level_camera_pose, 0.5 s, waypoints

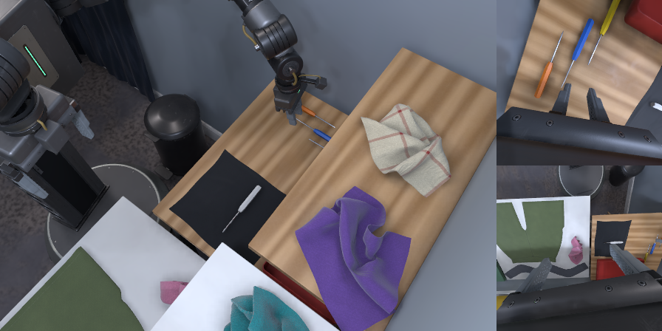R -313 565 313, 0 100 0, 45 0 90, 110. L 109 968 671, 20 97 -12, -44 -2 -90, 31. Base. Camera 1842, -2 88 47, 100 3 0
R422641328500600500545500590110 L527742418520597488456498410031 B500500500

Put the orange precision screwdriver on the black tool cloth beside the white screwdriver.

L534745430520597484439500421031
